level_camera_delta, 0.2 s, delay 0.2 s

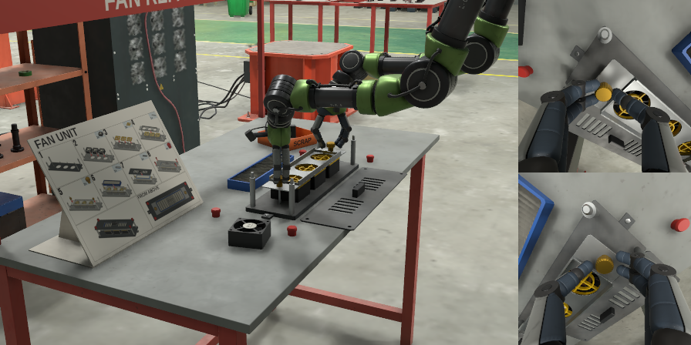R 205 561 1915, 0 100 0, 96 0 29, 33, tips 0 -26 146, 12 24 146, -12 24 147. L 44 560 1612, 1 100 -1, -11 1 99, 15, tips 0 17 144, 12 -15 145, -12 -15 145. Base. Camera 647, 0 32 95, 100 1 0

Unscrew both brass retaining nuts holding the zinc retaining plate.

R500499500501560501501i500501500m500500500 L500499499501418501485t500478489i500516493m500517493 B500500500
